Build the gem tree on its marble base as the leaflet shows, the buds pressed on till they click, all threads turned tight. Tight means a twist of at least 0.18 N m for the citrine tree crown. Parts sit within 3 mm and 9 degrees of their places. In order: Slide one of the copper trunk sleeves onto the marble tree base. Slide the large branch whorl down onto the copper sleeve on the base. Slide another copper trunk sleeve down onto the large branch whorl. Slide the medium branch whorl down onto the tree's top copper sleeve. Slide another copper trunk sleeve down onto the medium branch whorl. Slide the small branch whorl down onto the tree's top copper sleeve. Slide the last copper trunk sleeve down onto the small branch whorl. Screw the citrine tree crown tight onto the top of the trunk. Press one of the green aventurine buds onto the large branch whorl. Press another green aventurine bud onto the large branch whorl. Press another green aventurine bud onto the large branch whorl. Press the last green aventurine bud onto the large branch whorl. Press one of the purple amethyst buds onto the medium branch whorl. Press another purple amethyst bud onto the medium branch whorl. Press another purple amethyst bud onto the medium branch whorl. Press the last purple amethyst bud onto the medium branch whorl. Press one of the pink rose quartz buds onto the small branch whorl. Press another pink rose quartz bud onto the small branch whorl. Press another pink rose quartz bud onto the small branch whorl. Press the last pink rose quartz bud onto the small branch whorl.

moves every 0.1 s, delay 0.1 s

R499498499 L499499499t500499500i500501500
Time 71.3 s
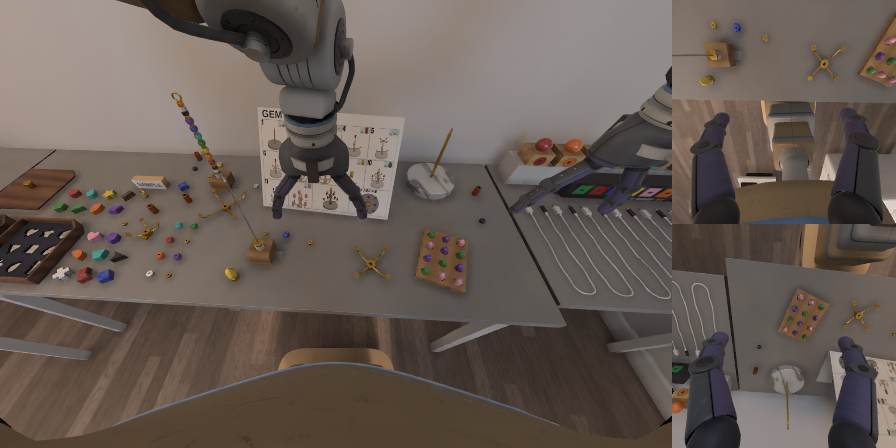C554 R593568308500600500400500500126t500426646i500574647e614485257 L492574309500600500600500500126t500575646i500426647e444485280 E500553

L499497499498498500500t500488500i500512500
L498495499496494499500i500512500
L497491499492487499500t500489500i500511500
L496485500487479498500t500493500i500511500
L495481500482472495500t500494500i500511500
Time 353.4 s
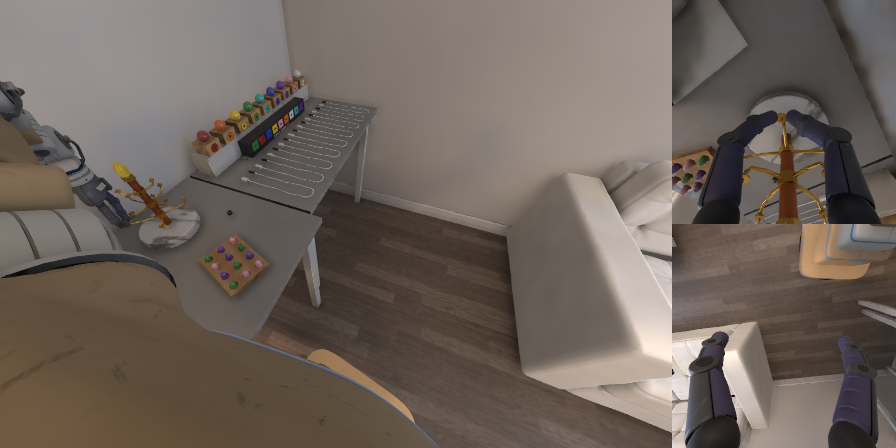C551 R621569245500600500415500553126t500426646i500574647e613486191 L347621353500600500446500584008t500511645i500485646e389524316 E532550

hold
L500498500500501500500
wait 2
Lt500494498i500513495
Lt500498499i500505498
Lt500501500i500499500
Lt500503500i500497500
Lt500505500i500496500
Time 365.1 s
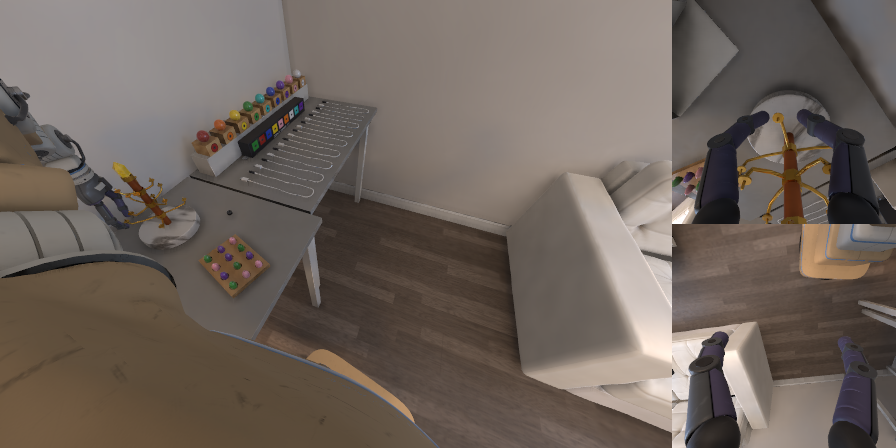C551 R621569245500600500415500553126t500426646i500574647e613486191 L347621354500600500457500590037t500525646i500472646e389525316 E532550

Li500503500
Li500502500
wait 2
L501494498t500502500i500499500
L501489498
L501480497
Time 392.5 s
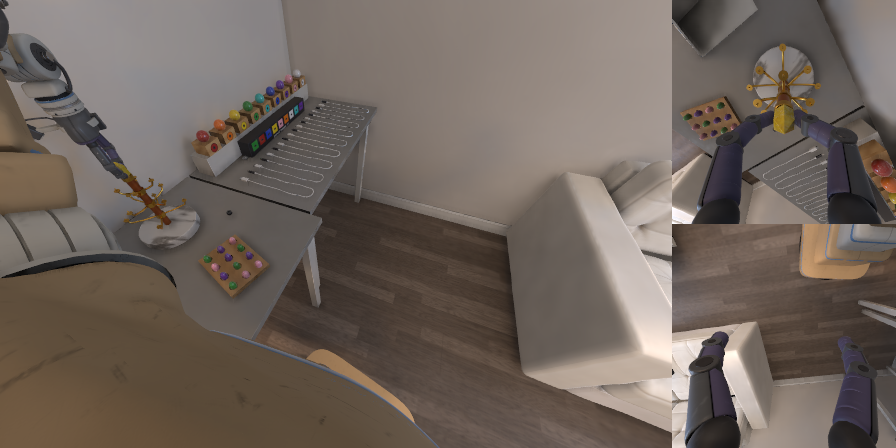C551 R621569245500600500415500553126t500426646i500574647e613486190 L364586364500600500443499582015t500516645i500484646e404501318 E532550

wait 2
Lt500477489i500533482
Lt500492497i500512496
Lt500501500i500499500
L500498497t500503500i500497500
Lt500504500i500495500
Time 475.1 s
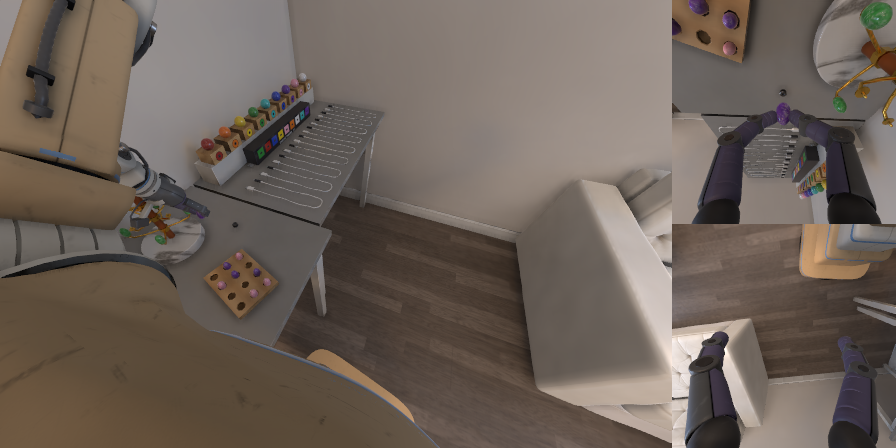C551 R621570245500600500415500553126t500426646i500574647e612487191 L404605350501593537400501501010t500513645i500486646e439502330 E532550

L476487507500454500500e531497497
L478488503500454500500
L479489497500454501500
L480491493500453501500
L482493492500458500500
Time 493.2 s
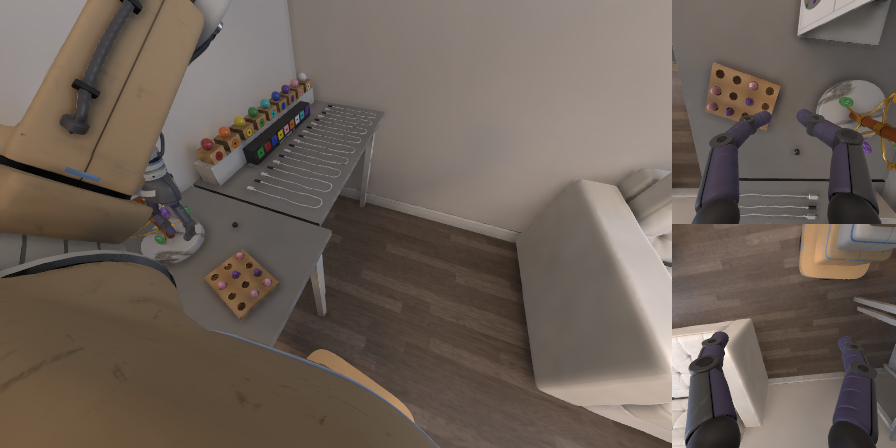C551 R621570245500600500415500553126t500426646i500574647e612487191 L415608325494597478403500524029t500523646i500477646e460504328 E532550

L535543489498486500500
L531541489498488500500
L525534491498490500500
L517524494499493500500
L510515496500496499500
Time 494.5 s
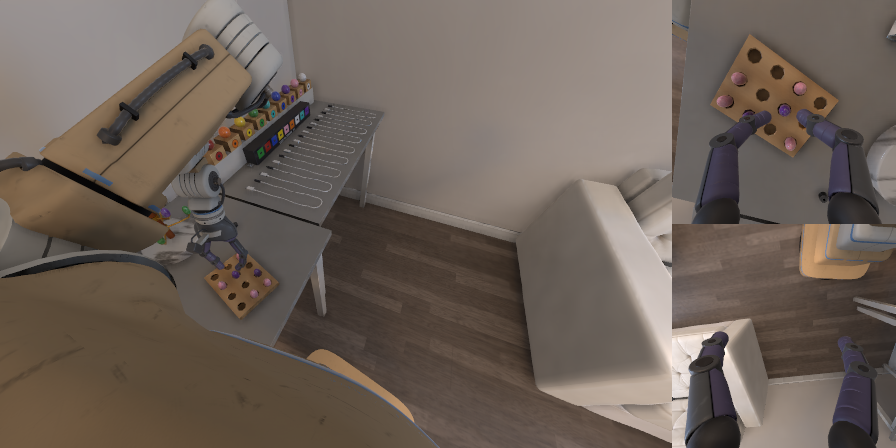C551 R621570245500600500415500553126t500426646i500574647e612487191 L429627320499597474400500506029t500523646i500477646e467519332 E532550

hold
hold
L499503499
L500507499
L500512499
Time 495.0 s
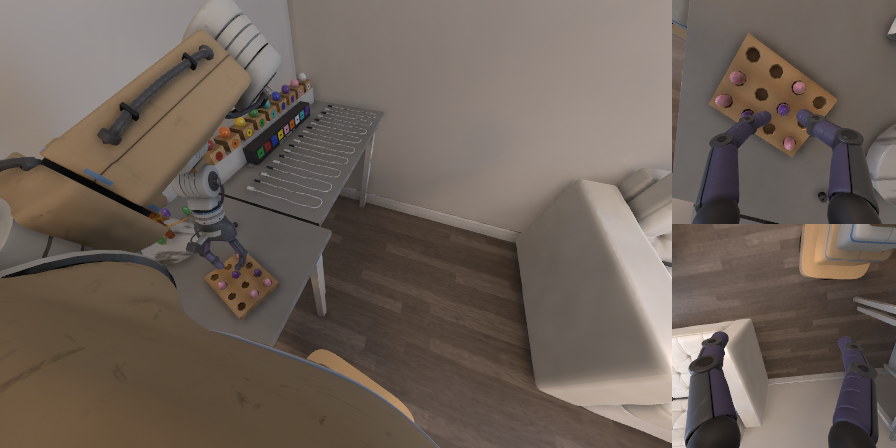C551 R621570245500600500415500553126t500426646i500574647e612487191 L429629320499597474400500506029t500523646i500477646e467521332 E532550

L500515499
L500516499
L500514499
L500511499
L499506500
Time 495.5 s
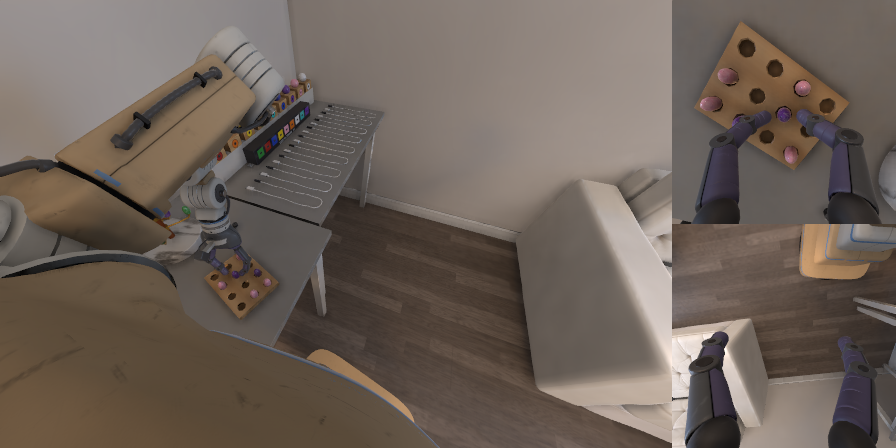C551 R621570245500600500415500553126t500426646i500574647e612487191 L430637320499597474400500506029t500523646i500477646e466528334 E532550

L500502500
Lt500501500
hold
L500500500500500500500i500499500
hold
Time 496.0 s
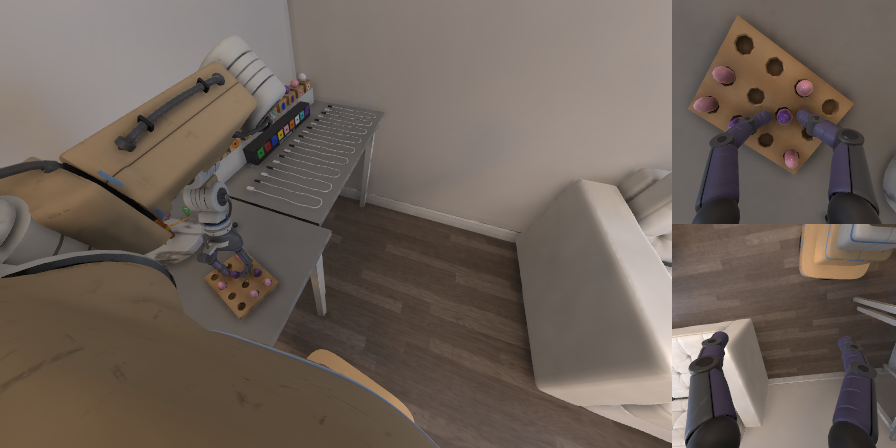C551 R621570245500600500415500553126t500426646i500574647e612487191 L430638320498597474400500506029t500523646i500478646e466528334 E532550

L499500499i500499501
Lt500496500i500503501
hold
Lt500495500i500504500
Lt500495500i500505500
Lt500496500i500505500
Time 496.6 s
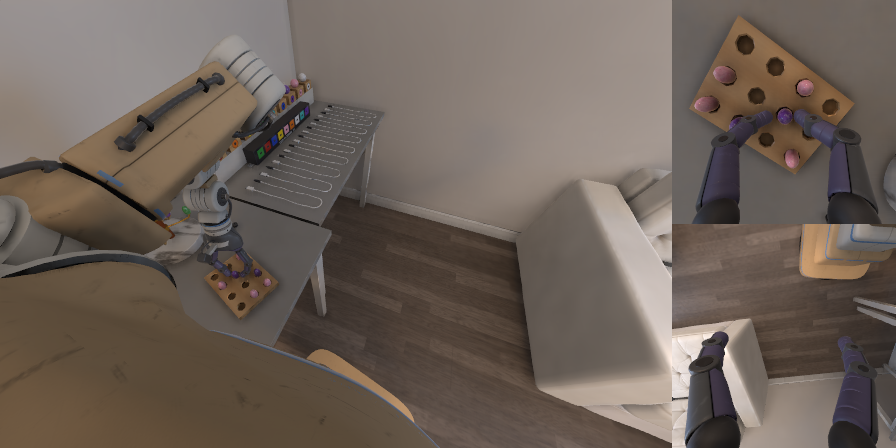C551 R621570245500600500415500553126t500426646i500574647e612487191 L430638320499597474400500506023t500519646i500479647e466528334 E532550

Lt500495500i500505500
Lt500495500i500505500
Lt500495500i500505500
Lt500501500i500502500
Lt500494497i500510496
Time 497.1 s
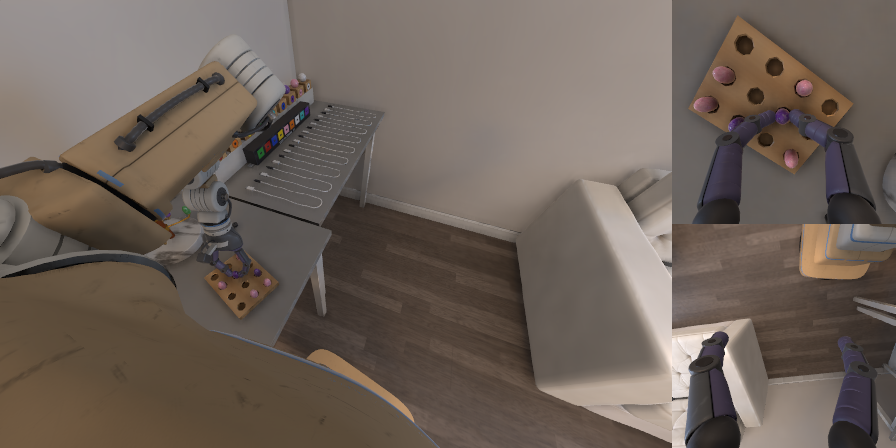C551 R621570245500600500415500553126t500426646i500574647e612487191 L429637320498597474400500506014t500514646i500483647e466528334 E532550

Lt500487494i500520491
Lt500481491i500526487
hold
hold
L500496500t500483492
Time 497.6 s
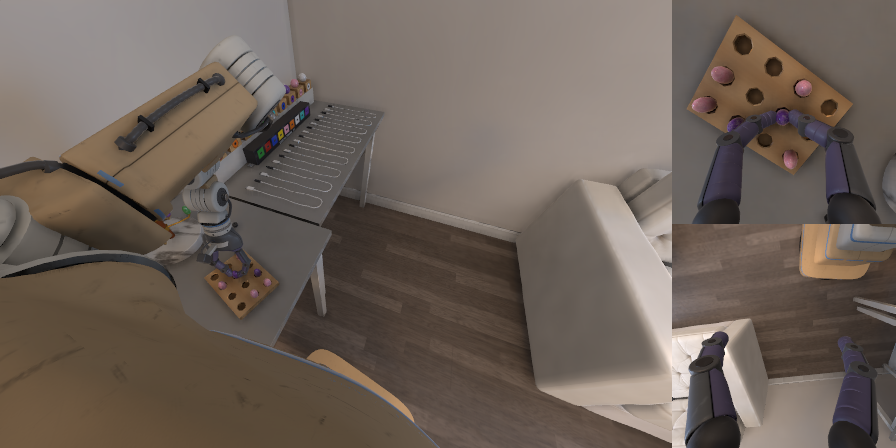C551 R621570245500600500415500553126t500426646i500574647e612487191 L429638320498597474400500506010t500512645i500485646e466529334 E532550

L500491500
L498483502500502499500
L495475506500504500500
L491471514500505500500
L486470523500506500500e491476497
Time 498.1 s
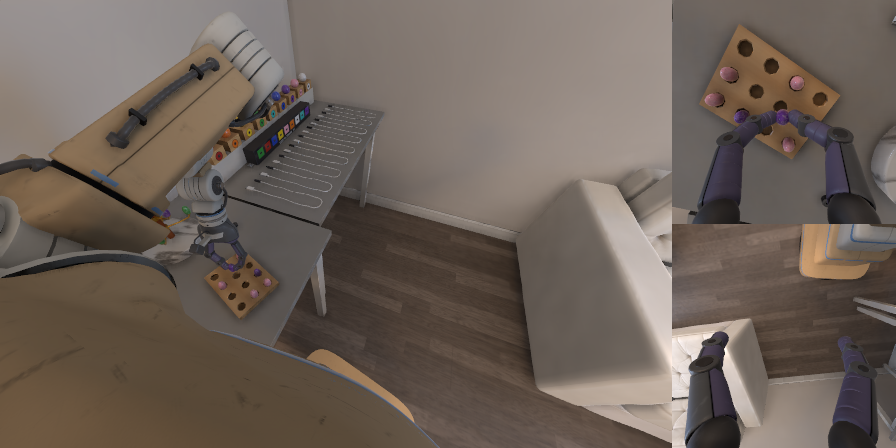C551 R621570245500600500415500553126t500426646i500574647e612486191 L427626325497597475401500512010t500512645i500485646e466521332 E532550

L480472533500507500500
L475475539500506500500
L473476544500505500500
L473477544500504500500
L470478541500503500500
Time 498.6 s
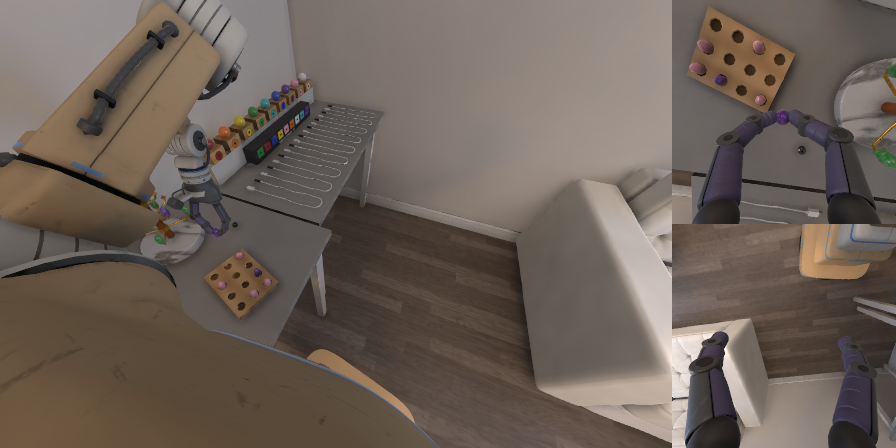C551 R621569245500600500415500553126t500426646i500574647e612486191 L415614345495597474402500521010t500512645i500485646e454513333 E532550

L468478538500503500500
L463477534501504500500
L459477529501505500500
L455479522501506500500
L453481516501506501500
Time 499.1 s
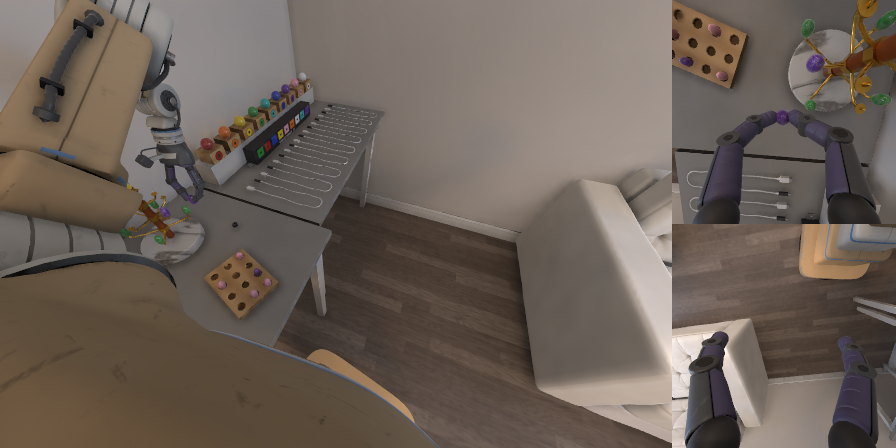C551 R621569245500600500415500553126t500426646i500574647e612486190 L391602363493596475405501530010t500512645i500485646e429513334 E532550

L456485510501506501500
L462489505501506500500
L471493501501505500500
L482495500
L492496499500501501500
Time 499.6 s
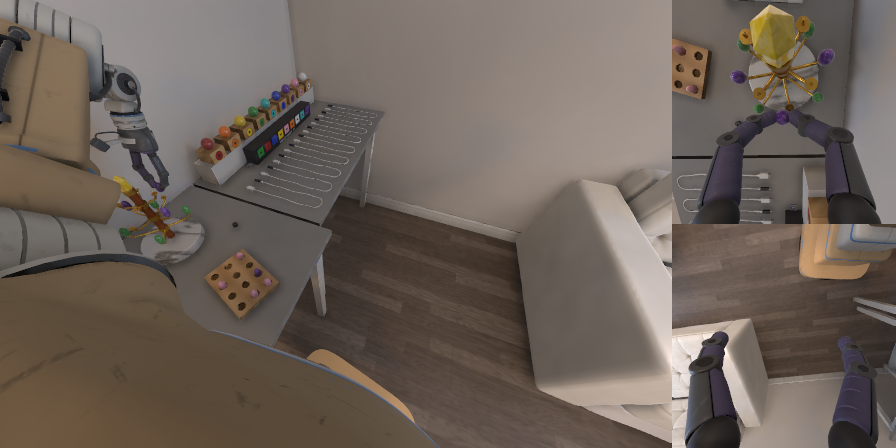C551 R621569245500600500415500553126t500426646i500574647e613486191 L376598366491597476407501537010t500512645i500485646e411517330 E532550

hold
hold
hold
hold
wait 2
L502498498
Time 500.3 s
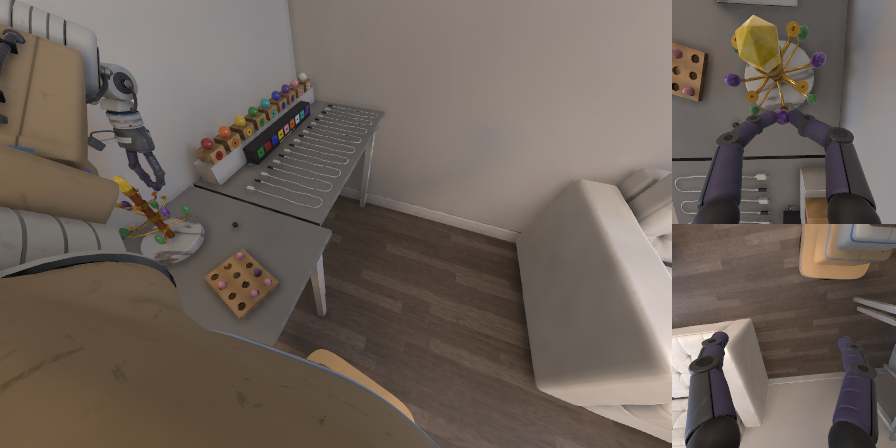C551 R621569245500600500415500553126t500426646i500574647e613486191 L375598366490597476407500537010t500512645i500485646e411518330 E532550

hold
hold
hold
L500502498
L499506498
L499508498
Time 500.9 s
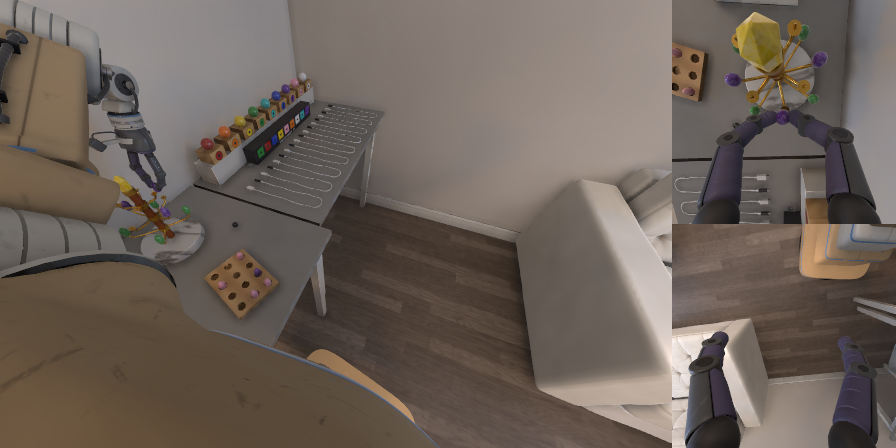C551 R621569245500600500415500553126t500426646i500574647e612486191 L375599366490597476407500537010t500512645i500485646e411518330 E532550

L499507498
L500506498
L501506498
L501505498
L501504498
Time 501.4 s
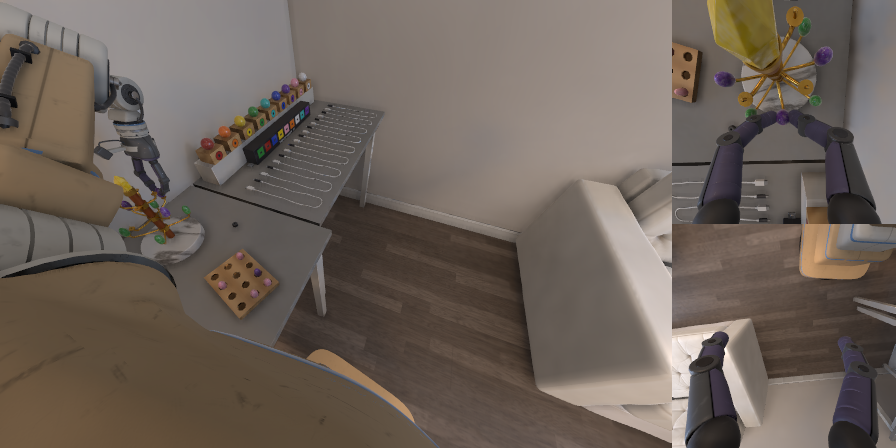C551 R621569245500600500415500553126t500426646i500574647e613486191 L375604366490597476407500537010t500512645i500485646e411521331 E532550

hold
hold
L501504498t500480490i500529485
L501508498t500472484i500538476
L501508498t500472483i500540475
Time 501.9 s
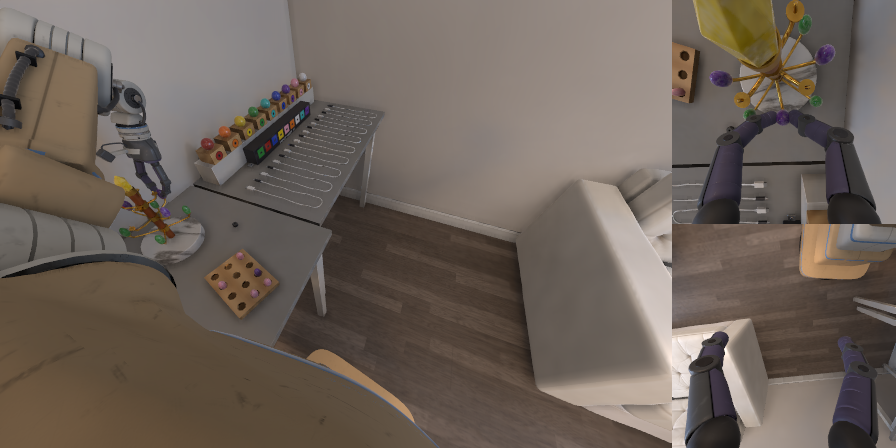C551 R621570245500600500415500553126t500426646i500574647e612487191 L375605366490597476407499537009t500512645i500486645e411522332 E532550

L501506498i500540474
L501501498
L501496498
L501496498
L501496498
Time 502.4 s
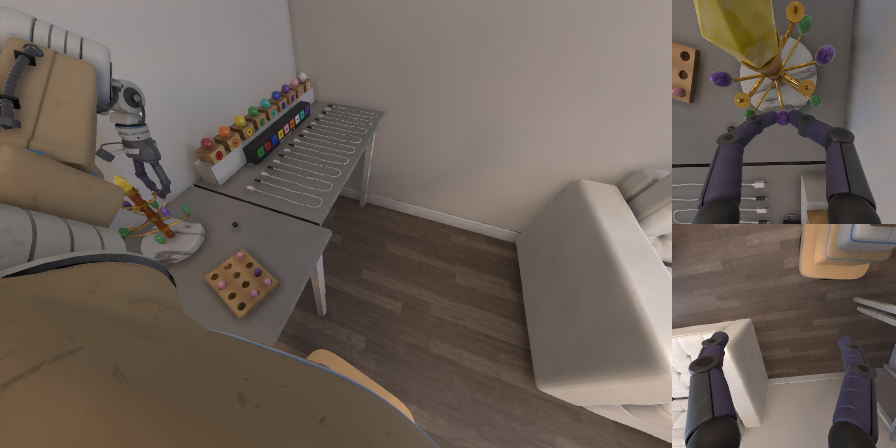C551 R621569245500600500415500553126t500426646i500574647e613486191 L375605365490597476407500537009t500512645i500486645e412521331 E532550

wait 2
Lt500478488i500532482
Lt500492497i500512496
Lt500501500i500499500
Lt500503500i500497500
Lt500504499i500495499
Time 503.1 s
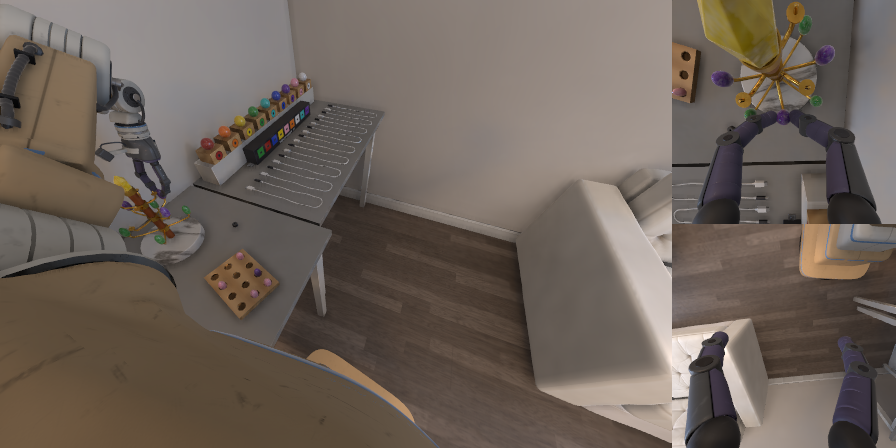C551 R621569245500600500415500553126t500426646i500574647e613486190 L375604365490597476407500537014t500515645i500484646e412521331 E532550

Lt500508500i500492500
Lt500508501i500494501
Lt500505501
hold
hold
L501495498
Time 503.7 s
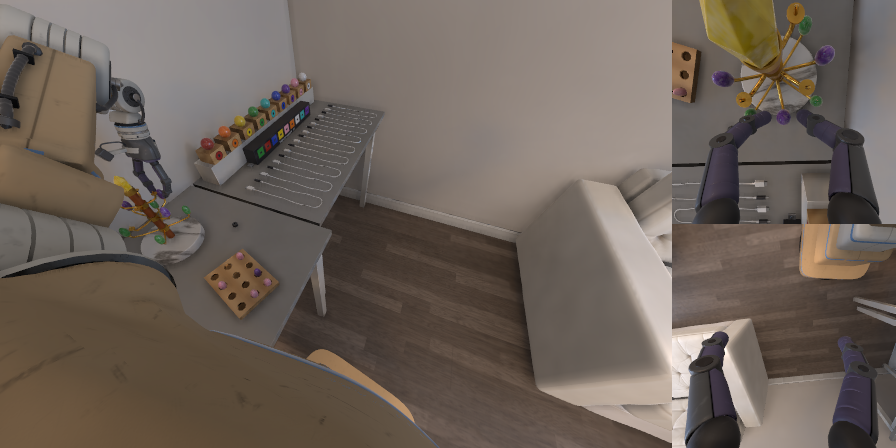C551 R621569245500600500415500553126t500426646i500574647e613486191 L375604365490597476407500537029t500523646i500477646e411521331 E532550

L502489498
L506480498
L511473497500501500500
L519469492
L527470486500499500500
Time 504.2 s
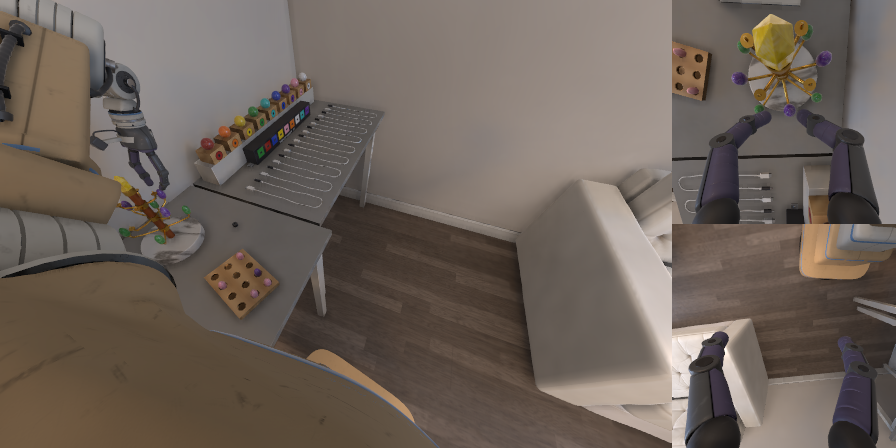C551 R621569245500600500415500553126t500426646i500574647e613486191 L381592364490597476407500538029t500523646i500477646e417512330 E532550

L533476477500496500500
L537483470500494500500
L539489466499493500500
L540493463499492500500
L541499463499492499500
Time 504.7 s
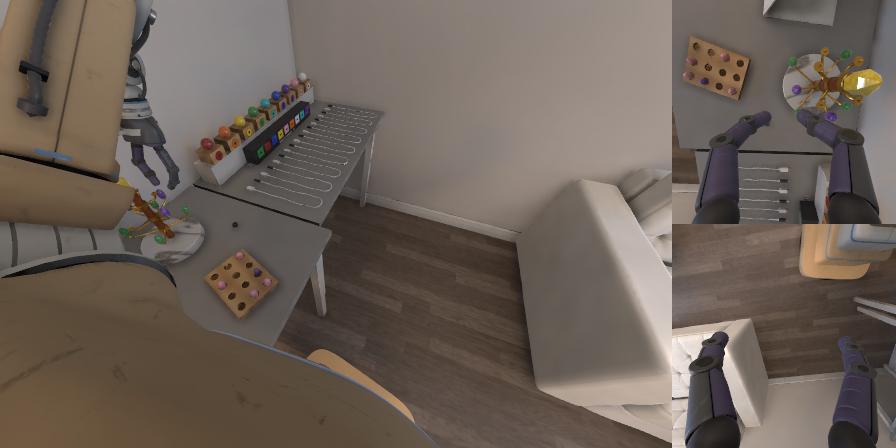C551 R621569245500600500415500553126t500426646i500574647e612486191 L401586348493597476404499526029t500523646i500477646e444499328 E532550

L540505465499492499500e544499494
L537513468499493500500e540506495
L536522471499493500500
L535529473499492499500
L534532475499492499500
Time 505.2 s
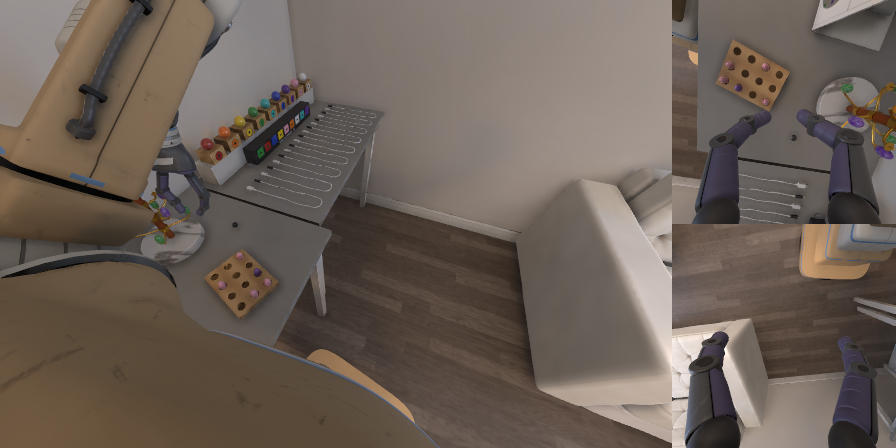C551 R621570245500600500415500553126t500426646i500574647e612486191 L419595333496597475401499514029t500523646i500477646e465502325 E532550

L532534478499492499500
L532536479500491500500
L531538482500489500500
L529538486500487499500
L526537489500486499500
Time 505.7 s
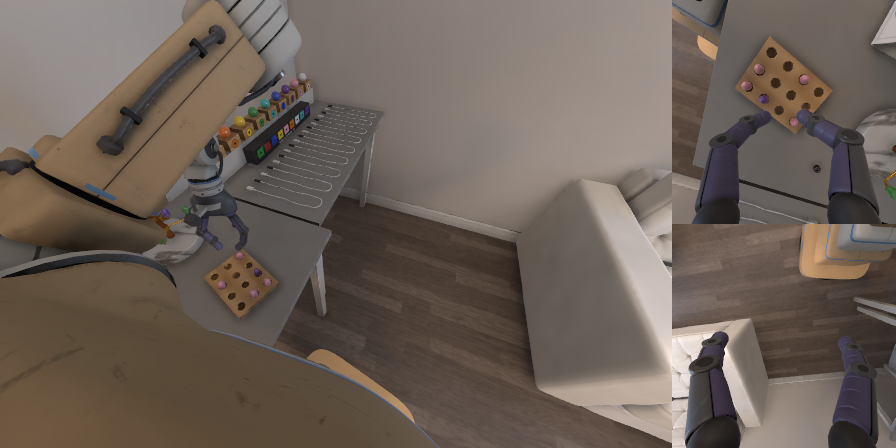C551 R621570245500600500415500553126t500426646i500574647e612486191 L437616323501597474400499495029t500523646i500477646e475514326 E532550

L522532492501487499500
L515522495501491500500
L509513497500495500500
L504506498500498499500
hold
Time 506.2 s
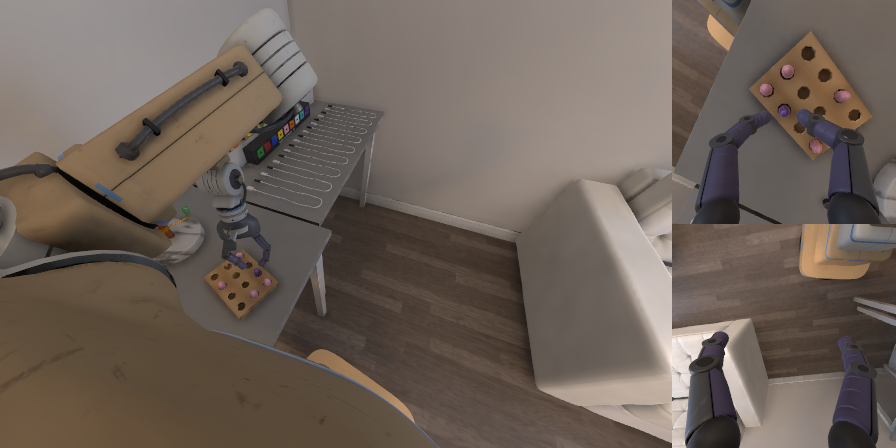C551 R621570245500600500415500553126t500426646i500574647e612486191 L445627321505597474402500480029t500523646i500477646e478522327 E532550

hold
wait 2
L499499500
L498499501
L497499501
L498499500
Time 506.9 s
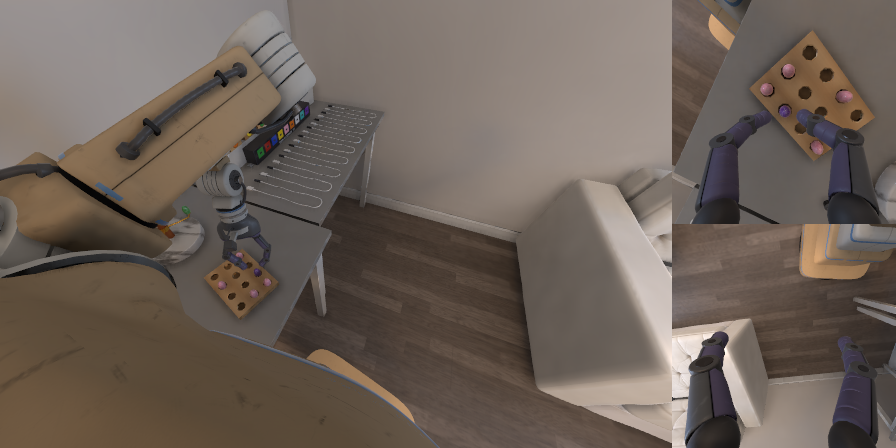C551 R621570245500600500415500553126t500426646i500574647e612486191 L444627321505597474402500480029t500523646i500477646e477522327 E532550

hold
hold
L499504499
L499511499
L500518500
L500521500501499500500
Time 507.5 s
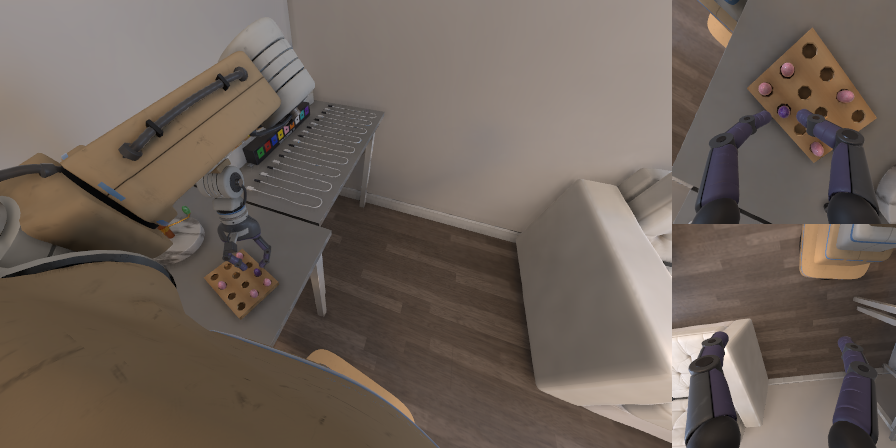C551 R621570245500600500415500553126t500426646i500574647e612486191 L444631321505597474402500480029t500523646i500477646e477526328 E532550

L499517500
L499511499
L499504499
hold
hold
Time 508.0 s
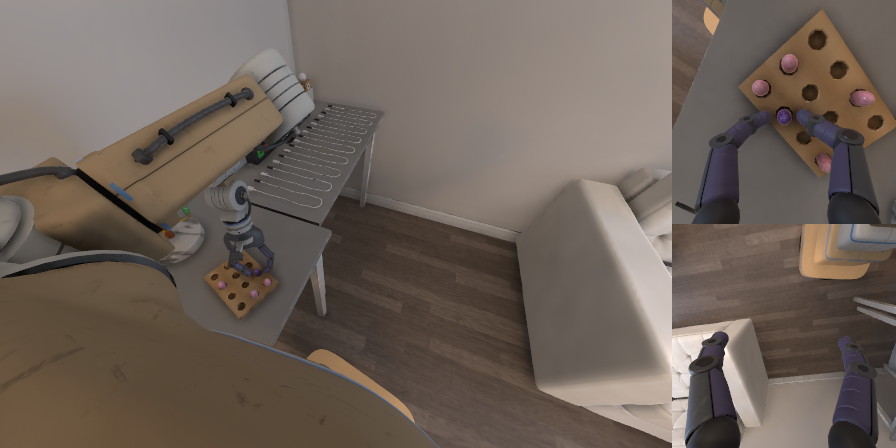C551 R621570245500600500415500553126t500426646i500574647e612486191 L444637321505597475402500479029t500523646i500477646e476531329 E532550

Lt500496500i500504500
hold
Lt500496500
Lt500496500i500504500
Lt500496500i500504500
Lt500496500i500504500
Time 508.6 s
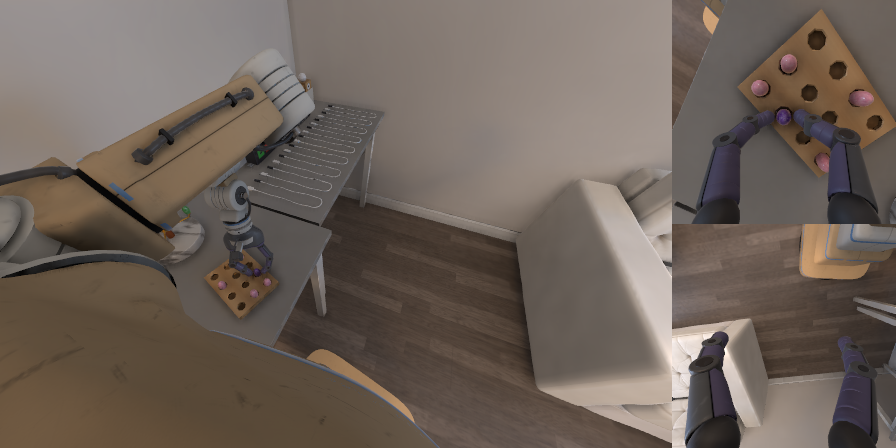C551 R621570245500600500415500553126t500426646i500574647e612486191 L444637321505597475402500479019t500518646i500482646e477531329 E532550

Lt500495500i500504500
Li500504500
Lt500495500i500504500
Lt500497499i500504499
Lt500490496i500514494
